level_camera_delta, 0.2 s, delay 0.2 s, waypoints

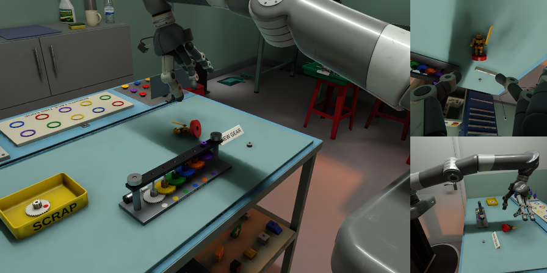R -46 328 874, 31 94 -13, 37 0 93, 72, tips 0 -48 176, 30 125 157, 0 46 178, -30 125 157. Base. Camera 493, 1 49 87, 100 -3 0

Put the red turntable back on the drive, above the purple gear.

R500540500500500500501t500500500i500500500m500500500r500500500 B500500500
